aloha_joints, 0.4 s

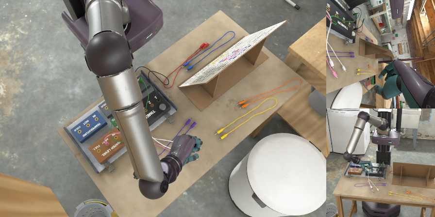R joints 25 62 3 73 42 86 169, 552 -41 228, 34 53 -78, -74 66 13, 10, tips 15 29 124, 15 65 125, 7 44 74, -10 40 66, -21 39 60. Torso joints 866. Base. Camera 696 -234 1149, -33 21 -92, 63 77 -5
[0.431, 1.082, 0.047, 1.277, 0.726, 1.506, 2.954, 0.11, 0.015, 0.029, 0.124, 0.015, 0.065, 0.125, 0.007, 0.044, 0.074, -0.010, 0.040, 0.066, -0.021, 0.039, 0.060, 0.866, 0.000, 0.000, 0.000]

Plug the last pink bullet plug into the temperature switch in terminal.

[0.428, 1.224, 0.049, 1.389, 0.790, 1.212, 2.771, 0.11, 0.015, 0.028, 0.124, 0.015, 0.065, 0.125, 0.006, 0.043, 0.074, -0.010, 0.040, 0.065, -0.021, 0.039, 0.060, 0.866, 0.000, 0.000, 0.000]
